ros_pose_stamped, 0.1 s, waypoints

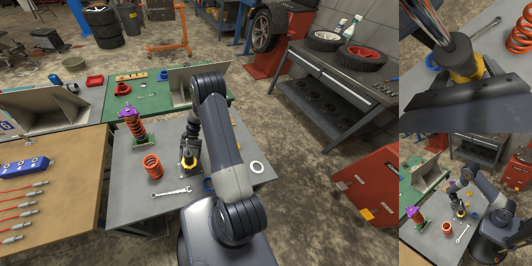R 385 87 94, -67 32 -67, 43 90 1, 81. Base. Head -16 52. Camera 14 133 802, 60 -17 -79, -27 -96 0
pose: {position: {x: 0.3852, y: 0.0867, z: 0.0937}, orientation: {x: -0.200, y: -0.892, z: -0.092, w: 0.396}}
gripper: {position: 0.0810}
base: {forward: 0.0000, left: 0.0000, turn_left: 0.000}
head: {pan: -0.272, tilt: 0.902}

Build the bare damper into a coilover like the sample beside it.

pose: {position: {x: 0.3852, y: 0.0862, z: 0.0860}, orientation: {x: -0.200, y: -0.892, z: -0.092, w: 0.395}}
gripper: {position: 0.0720}
base: {forward: 0.0001, left: 0.0002, turn_left: 0.000}
head: {pan: -0.281, tilt: 0.896}
